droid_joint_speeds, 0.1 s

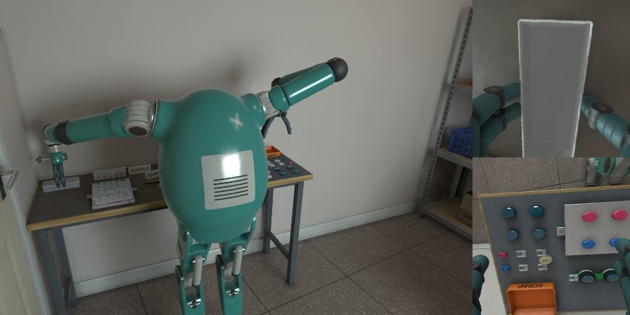R joints 72 127 -71 137 105 -69 -62, 251 -422 221, 0 -1 -100, 0 100 -1, 126, tips 0 -75 146, 12 74 147, -12 74 147. L joints 56 65 -47 43 -99 87 -11, 462 578 27, -17 -1 -99, 98 4 -17, 56, tips 0 37 146, 12 -36 147, -12 -36 147. Torso joints 471. Base. Camera -1121 347 722, 86 -35 -38, -37 -93 1

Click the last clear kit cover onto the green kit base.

[0.00, 0.00, 0.00, 0.00, 0.00, 0.00, 0.00, 0.00, 0.000, 0.000, 0.000, 0.000, 0.000, 0.000, 0.000, 0.000, 0.000, 0.00, 0.00, 0.00, 0.01, 0.00, 0.00, 0.00, 0.69, 0.000, -0.068, -0.012, 0.000, 0.051, -0.011, 0.000, 0.047, -0.011, 0.000, 0.000, 0.000, 0.00]
